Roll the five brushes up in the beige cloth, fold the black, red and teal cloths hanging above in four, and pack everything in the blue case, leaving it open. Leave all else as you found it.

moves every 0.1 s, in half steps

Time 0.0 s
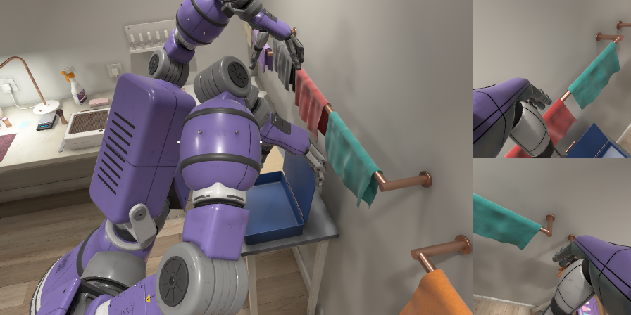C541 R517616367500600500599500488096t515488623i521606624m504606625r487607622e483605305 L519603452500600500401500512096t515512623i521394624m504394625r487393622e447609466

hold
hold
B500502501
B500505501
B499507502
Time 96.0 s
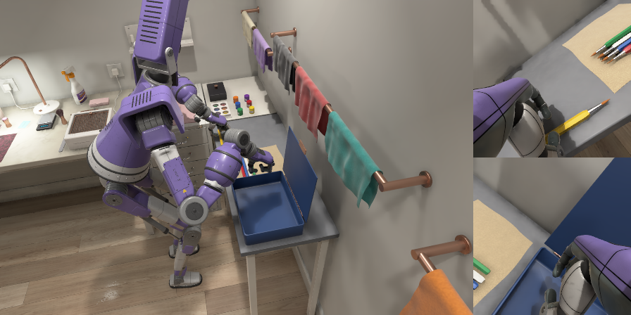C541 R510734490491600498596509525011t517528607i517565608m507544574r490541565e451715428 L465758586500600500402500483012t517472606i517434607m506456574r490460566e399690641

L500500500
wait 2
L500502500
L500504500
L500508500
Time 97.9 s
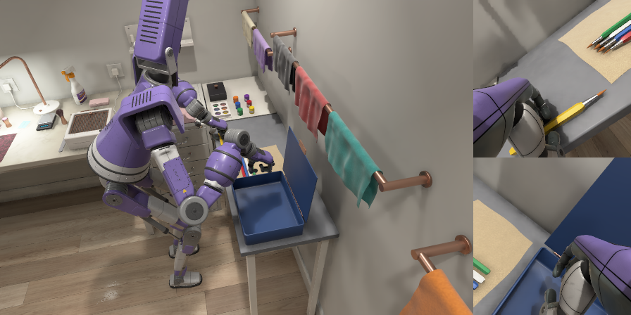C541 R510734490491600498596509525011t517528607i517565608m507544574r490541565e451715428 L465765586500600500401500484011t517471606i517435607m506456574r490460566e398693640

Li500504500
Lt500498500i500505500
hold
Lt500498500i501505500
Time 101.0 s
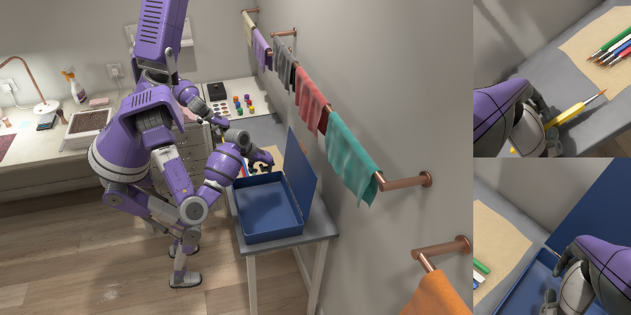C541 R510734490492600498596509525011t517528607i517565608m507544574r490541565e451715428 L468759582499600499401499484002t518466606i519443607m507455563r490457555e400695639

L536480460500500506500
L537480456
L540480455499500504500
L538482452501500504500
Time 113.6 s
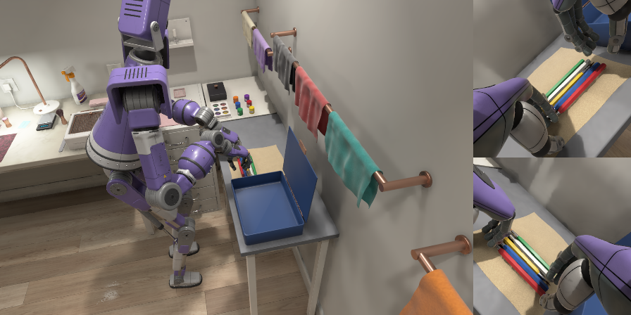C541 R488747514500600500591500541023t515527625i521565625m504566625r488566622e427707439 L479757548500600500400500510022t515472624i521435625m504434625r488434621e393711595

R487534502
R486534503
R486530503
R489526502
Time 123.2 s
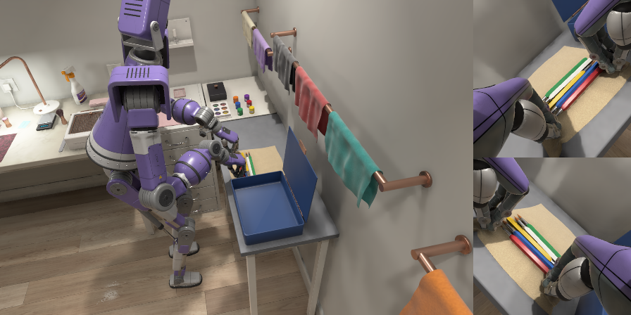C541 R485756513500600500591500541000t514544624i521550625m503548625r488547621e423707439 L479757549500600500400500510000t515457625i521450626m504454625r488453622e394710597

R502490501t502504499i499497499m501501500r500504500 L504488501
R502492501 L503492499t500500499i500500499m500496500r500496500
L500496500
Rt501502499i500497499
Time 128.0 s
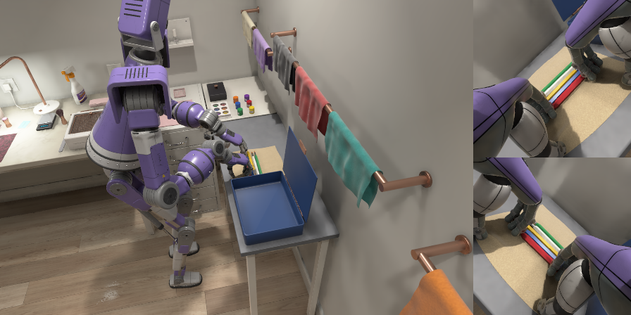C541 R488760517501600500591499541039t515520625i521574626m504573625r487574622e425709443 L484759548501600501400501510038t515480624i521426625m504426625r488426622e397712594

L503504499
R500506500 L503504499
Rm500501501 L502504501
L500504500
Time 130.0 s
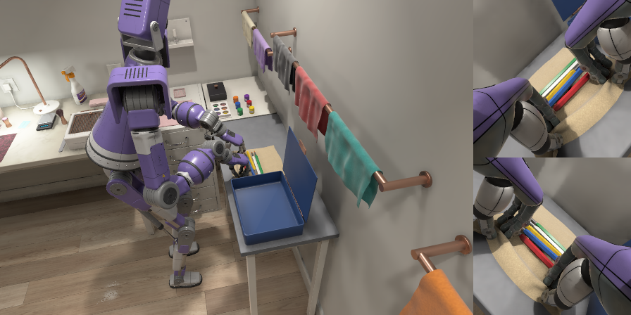C541 R488760517501600500591499541005t515535625i522554626m504556626r488556622e425709443 L484760547501600500400501510009t515467624i521443626m504443625r488443622e398712593

Rt500506500i500493499m500494500r500495500 L499504502500500500500t500496500i500507499m500505500r500505500
Rt500505500i500494499m500495500r500495500 Lt500496500i500507499m500505500r500505500
Rt500505500m500494500r500495500 Lt500496500i500506499m500505500r500506500
Rt500507500m500495500r500495500 Lt500496500i500505499m500505500r500506500
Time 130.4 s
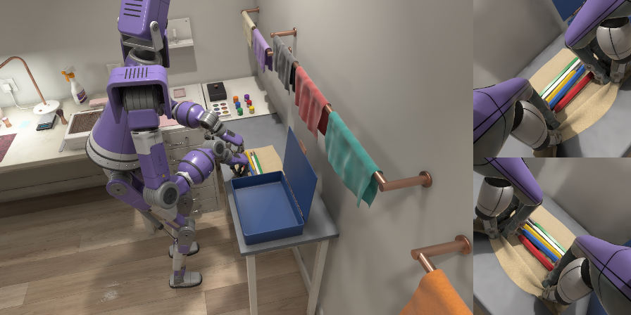C541 R488760517501600500591499541000t515537625i522549625m504550626r488550622e425709443 L484760547501600500400501510000t515464624i521450626m504449626r488450622e398712594

Rt500507498i499496498m500498499 L500504500t500495500m500505500
Rt501512496i498494498m500497498 Lt500494500
Rt501514495i498493497m500496497 Lt500494499i499504499m500502499
Rm500496498 Lt501489496i499508497m500504498
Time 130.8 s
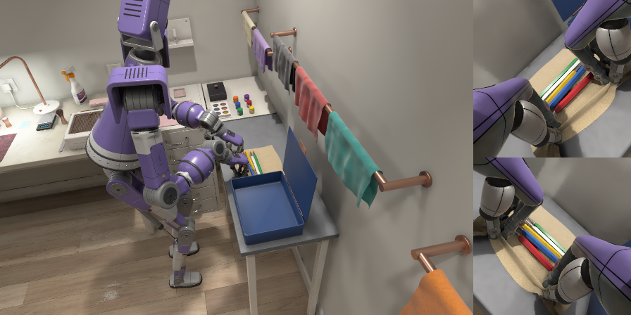C541 R488760517501600500591499541000t514538625i521549625m504549626r488547622e425709443 L484760547501600500400501510000t515463625i521449626m504452626r488453622e398712593

Lt501488496i499509497
hold
Ri500492497
hold
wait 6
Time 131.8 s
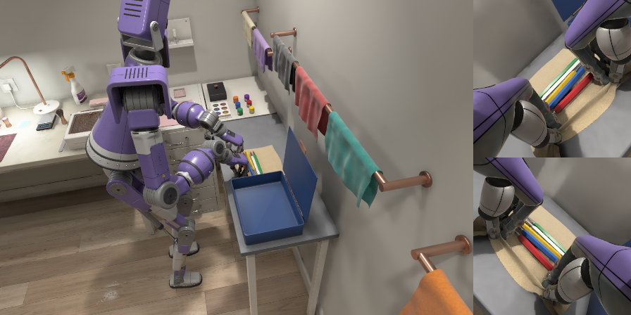C541 R488760517501600500591499541000t514538625i522549625m504549626r488547622e425709443 L484760547501600500400501510000t515463625i521451625m503453626r488453622e398712593

hold
hold
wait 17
R501502498 L499504502
R503500499 L499500502
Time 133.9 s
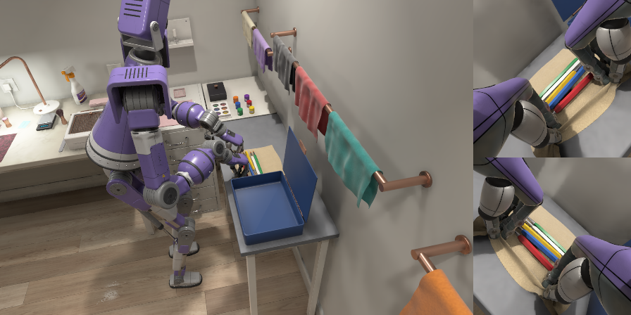C541 R488760517501600500591499541000t514538625i522549625m504549626r488547622e425709443 L484760547501600500400501510000t515463625i521451625m503453626r488453622e398712593

R504494499 L502496501
R504488499 L504490501
R506484500 L506484502
R506484500 L506482502499500502500
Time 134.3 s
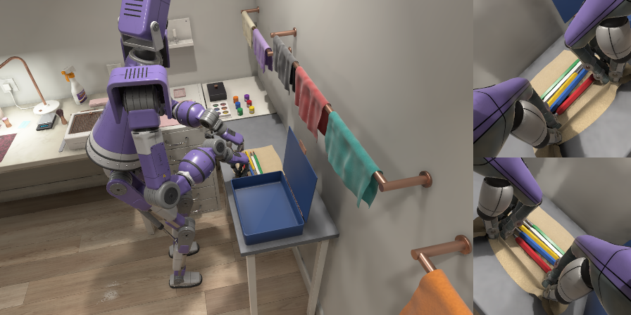C541 R489758517501600500591499541000t514538625i522549625m504549626r488547622e426709443 L485758548501600500400501510000t515463625i521451625m503453626r488453622e398712594

R508484501499500502500 L506482502
R508484501 L506484502
R510482502499500504500 L508484501499500502500
R510484502500500506500 L510484502500500506500
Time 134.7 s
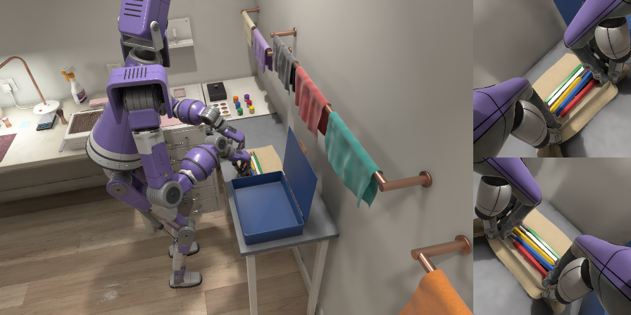C541 R490754517499600500591501541000t514538625i522549625m504549626r488547622e428709443 L486754548500600500400500510000t515463625i521451625m503453626r488453622e400712594

R514484503499500508500 L512484502499500508500
R514486503499500508500 L514484503498500510500
R516486504498500510500 L514486503498500510500
R516486502498500510500 L516486504498500510500
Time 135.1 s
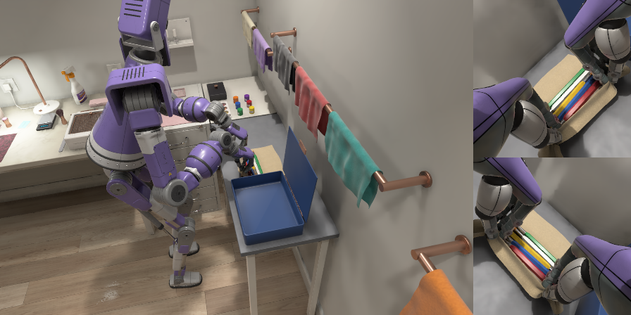C541 R493751518493600499591507541000t514538625i522549625m504549626r488547622e433709445 L488751548494600499401494510000t515463625i521451625m503453626r488453622e406712593

R516486502498500510500 L514486503498500510500
R515488501499500508500 L514486503498500510500
R510492502498498506500 L509490503
R506494500499498504500 L506494502499500504500
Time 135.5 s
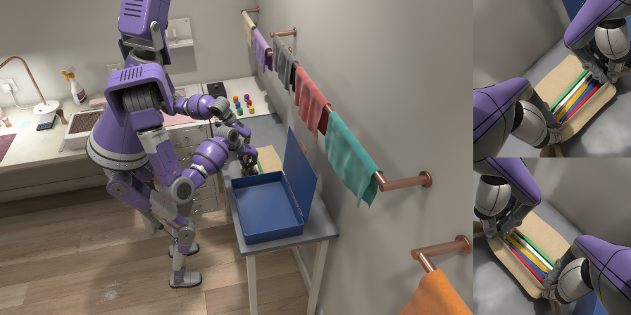C541 R496749518488599498590512541000t514538625i522549625m504549625r488547622e437708447 L491749549488599498401488510000t515463625i521451625m503453626r488453622e411712593

R502496501499500504500
hold
hold
hold
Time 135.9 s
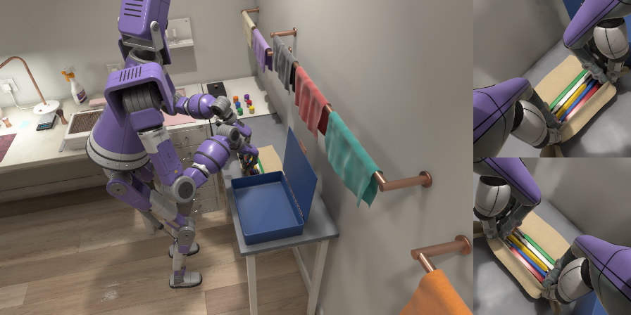C541 R496748518486599498590514541000t514538625i522549625m504549625r488547622e438708448 L491748549487599498401487510000t515463625i521451625m503453626r488453622e412712593

hold
hold
hold
R502500501 L502500501501500503500
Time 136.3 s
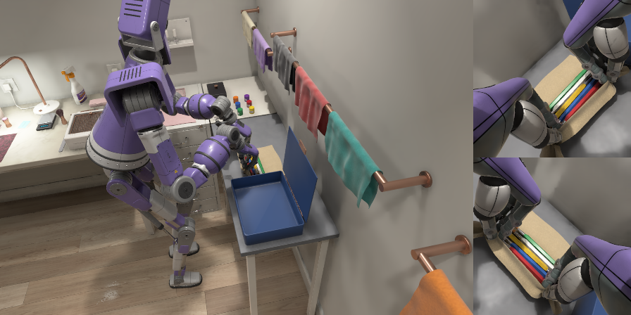C541 R496748518486599498590514541000t514538625i522549625m504549625r488547622e438708448 L491748549487599498401487510000t515463625i521451625m503453626r488453622e412712593

R506500500499500502500 L506498502501500504500
R513500500500500506500 L512498502498500506500
R518498502499500508500 L516498504497500508500
R520498503498500510500 L519498505499500508500
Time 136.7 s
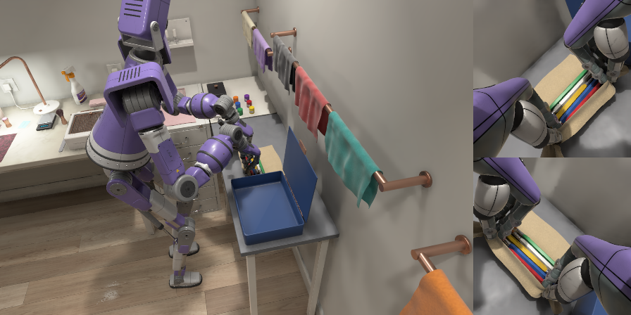C541 R498748518483598497590517541000t514538625i522549625m504549625r488547622e441708449 L493748549483598497402483510000t515463625i521451625m503453626r488453622e415712592

R520496503498500510500 L522496504498500510500
R520498503498500510500 L522496504498500510500
R520498503497500509500 L520498503498500510500
R520498503497500509500 L519498505498500510500
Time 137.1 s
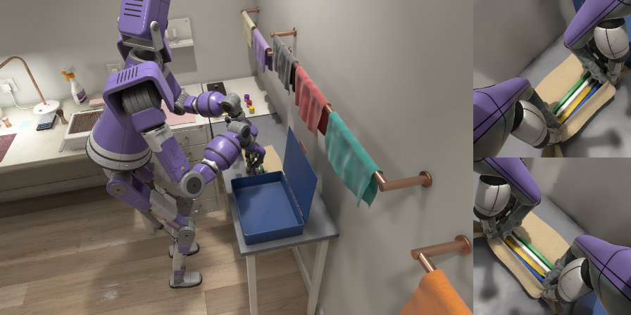C541 R502747519476597496588524541000t514538625i522549625m504549625r488547622e447707453 L497747550476597496403476510000t515463625i521451625m504453626r488453622e421711591

R520500503499500508500 L519498505498500510500
R520500503499500508500 L520500503499500508500e529490502
R520502503499500508500 L520502503497500508500e529490502
R520502503499500508500 L519504505497500508500
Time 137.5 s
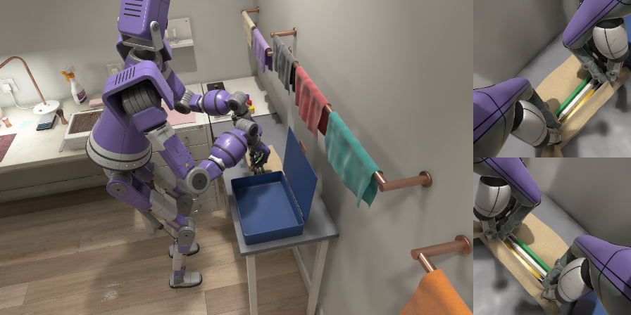C541 R505747520470595495587529540000t514538625i522549625m504549625r488547622e451706456 L500747550470595496405471510000t515463625i521451625m504453626r488453622e428709590

R518504502499500508500 L518504504499500508500
R520502503499500508500 L520502503499500508500
R520504503499500508500 L520502503499500508500
R520504503497500508500 L522504504497500508500
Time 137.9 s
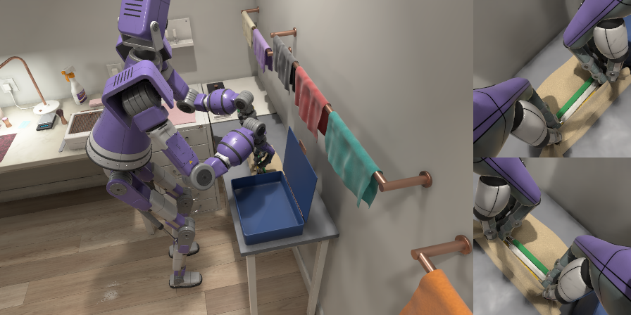C541 R510748520464593494584535540000t514538625i522549625m504549625r488547622e456705459 L504748551464593494407465511000t515463625i521451625m504453626r488453622e433707589

R518504504497500508500 L518504504497500508500
R514502503 L514502503
R508502501499500502500 L508500501501500503500
R504500499499500502500
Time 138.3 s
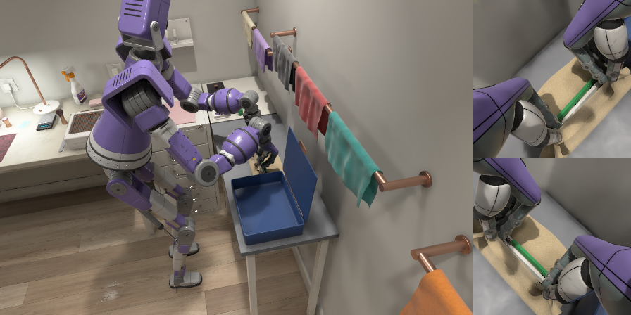C541 R512749521460592493583539540000t514538625i522549625m504549625r488547622e459704462 L507748551460592493408461511000t515463625i521451625m504453626r488453622e437706588

hold
L499502502
hold
hold
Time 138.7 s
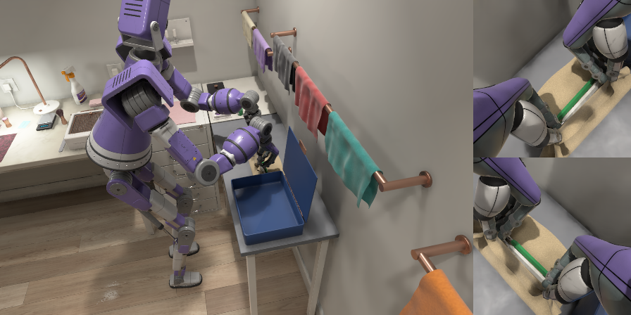C541 R513748521460591493583539540000t514538625i522549625m504549625r488547622e459703462 L507749551460592494408461511000t515463625i521451625m504453626r488453622e437706588

L500500500
hold
hold
R503502499 L504500501
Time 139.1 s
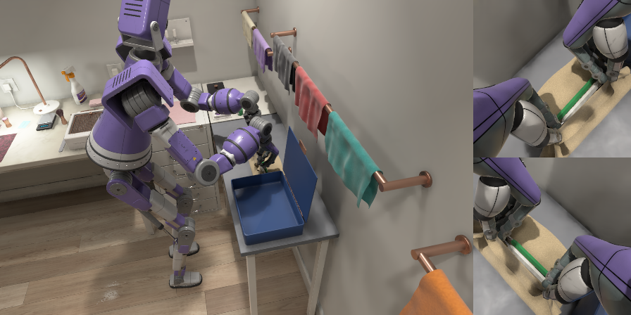C541 R513748521460591493583539540000t514538625i522549625m504549625r488547622e459703462 L507749551460592494408461511000t515463625i521451625m504453626r488453622e437706588

R506504500501500498500 L508502501
R512504502 L512504502
R516504504501500498500 L514506503501500498500
R518506502501500498500 L518506504
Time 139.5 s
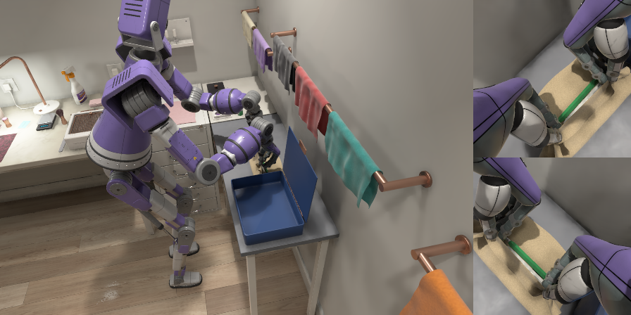C541 R515749521461592493583539540000t514538625i522549625m504549625r488547622e460703463 L509749552461592494408461511000t515463625i521451625m504453626r488453622e438705587

R518506502501500496500 L518506504499502496500e513492511
R516506502 L518506504e514488516
R516506504501500496500 L516508504501500496500e512490513
R514510503 L514508503
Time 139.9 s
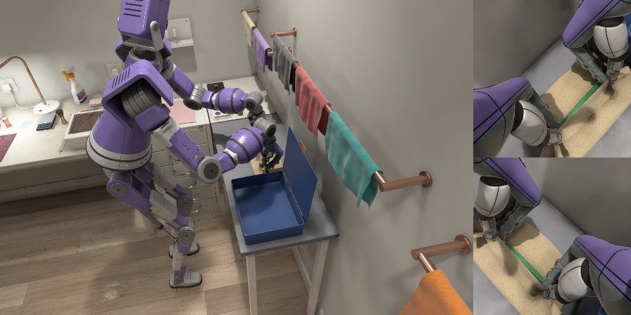C541 R518750522463593494584537540000t514538625i522549625m504549625r488547622e461702464 L513751552463593494408463511000t515463625i521451625m504453626r488453622e441703589

R512512502499500497500 L512512502
R512512502499500496500 L510512502499500497500
R510514502 L510512502499500496500
R508516501 L508514503
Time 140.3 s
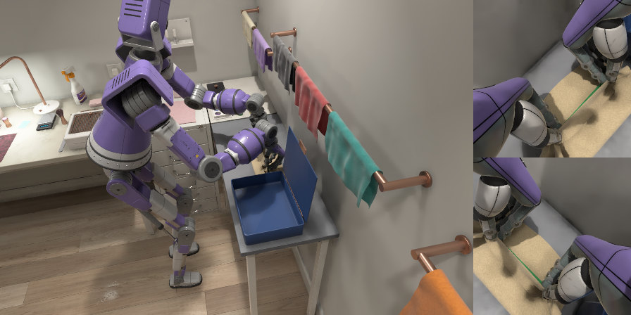C541 R521753522464593494585535540000t514538625i522549625m504549625r488547622e462702465 L515753553464593494407465511000t515463625i521451625m504453626r488453622e442703589

R508514501501500498500 L508514501501500498500
R508512501 L510514502501500498500
R506512500501500496500 L508512501501500496500
R506508500 L506508502
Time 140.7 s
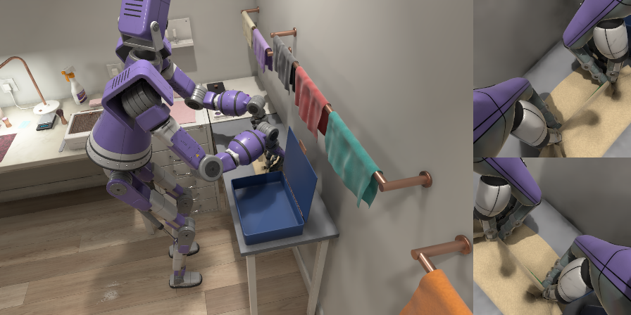C541 R522756523466594494585534540000t514538625i522549625m504549625r488547622e462702466 L517756553466594495406467511000t515463625i521451625m504453626r488453622e442703588

R502506501 L502506501
R502502501 L502502501
hold
hold
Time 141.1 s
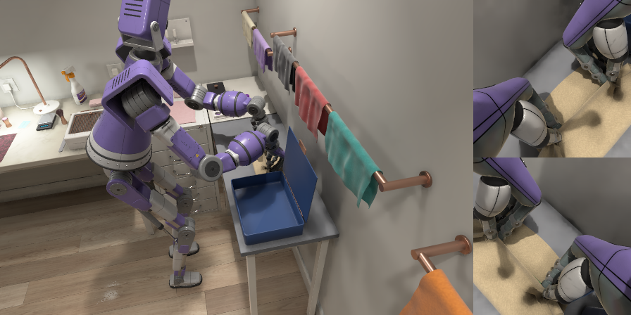C541 R523757523466594495585533540000t514538625i522549625m504549625r488547622e462702466 L518757553466594495406467511000t515463625i521451625m504453626r488453622e442703588

hold
Ri498493497 Li499507497
Rt501507497i499499499m500503499r499505500 Lt501494497i500501499m500497499r499495500
Rt501496499i500512502m500511500r499513500 Lt500503499i500490501m500488500r499487500
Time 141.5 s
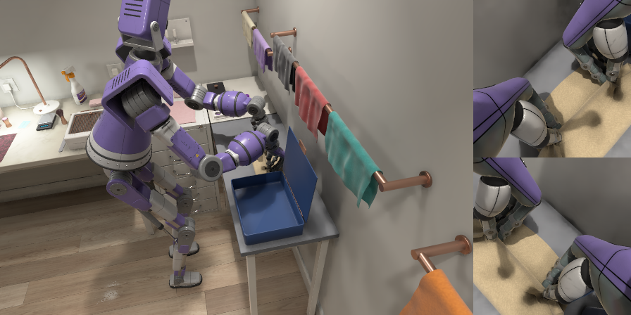C541 R523757523466594495585533540000t514539625i521550625m504550625r487548622e462702466 L518757553466594495406467511000t515464625i521451625m504452625r488452622e442703588

Rt501490499i500514500m500514500r500517500 Lt500508499i500484501m500484500r500483500
Rt501488500i500514499m500513500r501512500 L502500501t500509500i499487499m501486500
Rt500493500i500507499r501507500 Li500491499r501493500
Lm500497500
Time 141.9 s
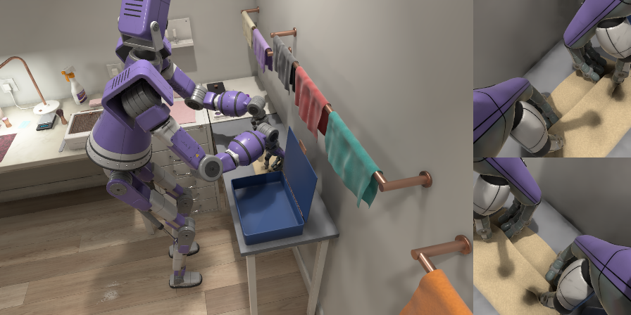C541 R523757523466594495585533540020t515530624i521564625m504564625r488564622e462702466 L518757553466594495406467511019t515471624i521437625m504436625r487436622e443703588

Rr500501500 Lr500499500
R502500501
hold
R504498501 L502498501
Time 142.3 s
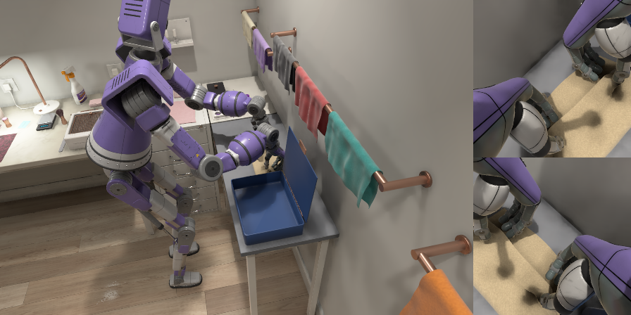C541 R523757523466594495585533540022t515528624i521566625m504566625r488566622e462702466 L518757553466594495406467511022t515472624i521434625m504435625r488434622e443703588

hold
R502498501 L504498501
R502496501 L502498501
R502492501501500498500 L502492501501500498500
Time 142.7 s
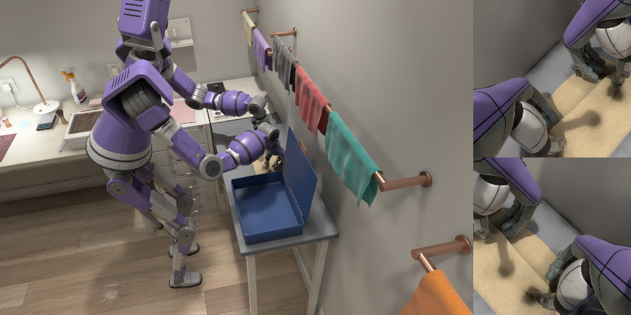C541 R523756523466594495585533540022t515528624i521566625m504566625r488566622e462702466 L519756553466594495406467511022t515472624i521434625m504435625r488434622e443703588

R502486501499500496500 L502486501499500496500
R501482498500500494500 L500482500500500494500
R500480500500500494500 L500480500500500494500
R500480500502500494500e501498485 L500480500502500494500
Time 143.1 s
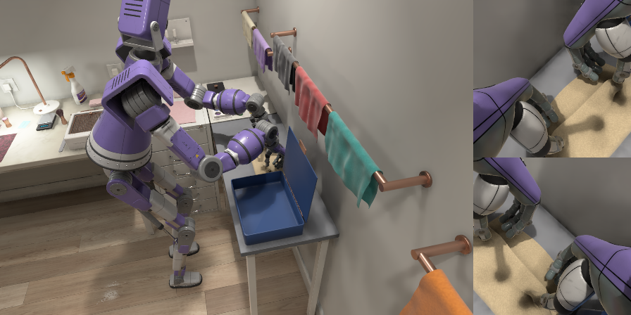C541 R524752523470595495587529540022t515528624i521566625m504566625r488566622e462702465 L519752553470595495405471511022t515472624i521434625m504435625r488434622e442703589

R500478500502500494500 L500478500502500494500
R503480499502500494500 L500480500502500494500
R500486500499500496500 L500484500500500494500
R500490500499500496500 L500490500
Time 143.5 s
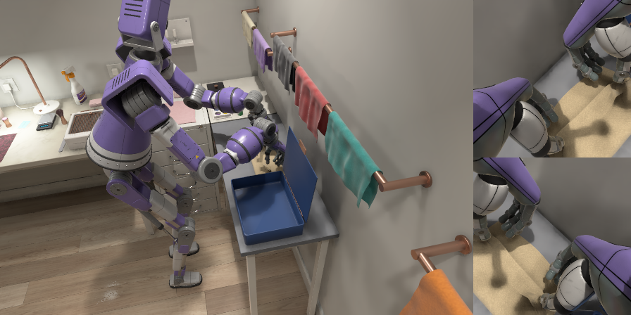C541 R524749523474596495588526541022t515528624i521566625m504566625r488566622e462702463 L519749553475597496404475510022t515472624i521434625m504435625r488434622e441703590

hold
hold
hold
R497500501501502498500t500496500i500504500m500504500r500504500 L499500502t500504500i500496500m500496500r500496500
R492500504501504496500t500490500i500509500m500509500r500510500 L496500505501500498500t500509500i500491500m500490500r500490500
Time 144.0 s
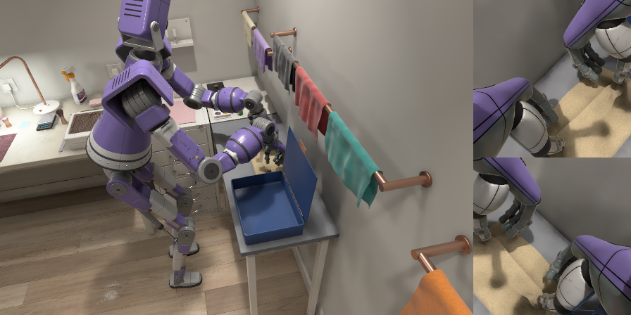C541 R524748523475597496588524540024t515528624i521567625m504567625r488567622e461702462 L519748553475597496404475510024t515473624i521433625m504434625r488433622e441703590

R487502506501506492500t500485500i500514500m500514500r500513500 L490500511501502496500t500514500i500486500m500486500r500486500
R482502508500510489500t500483500i500516500m500516500r500514500 L486500516500502494500t500515500i500486500m500486500r500487500
R478504509500512487500t500483500i500517500m500517500r500516500 L481500523501504492500t500510500r500491500
R475502510500512487500r500512500 L478500526502504490500
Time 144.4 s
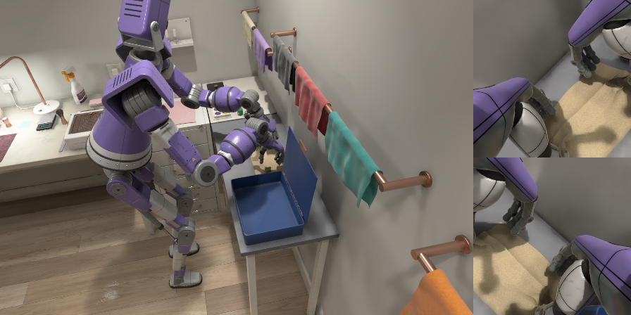C541 R521749524482598498592518535063t515508624i521586626m504586625r488585622e457705462 L517748557479598497403479512057t515489624i521417625m504417625r488417622e436705594

R475502510501512485500r500507500 L478502526502504490500
R475502510501514485500 L477502528502502490500
R476504508500514487500t500499500 L477502528502502488500
R478504509500512487500 L475500527502504488500
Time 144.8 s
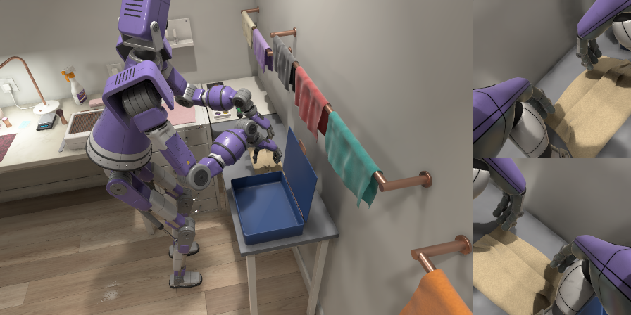C541 R516749526491600499596509526075t515502624i521592625m504592625r488592622e450708462 L512749562486599498402486514059t515491624i521416625m504416625r488416622e428706599

R482506508500510489500 L475502527502504490500
R487508508501508492500 L477502528500504489500
R491512507500506494500 L477502528500504489500
R494512506499504496500 L477502528502504490500
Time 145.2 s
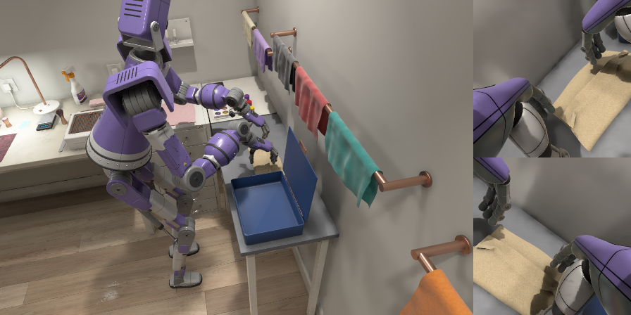C541 R514751528498600500598502520075t515502624i521592625m504592625r488592622e445710463 L508749568494600499402494517059t515491624i521416625m504416625r488416622e420705605

R494514504499504497500 L480502525501502492500
R495514502501504498500 L484502520501502492500
R495514502501504498500 L489500513
R497512503 L493500508501502498500
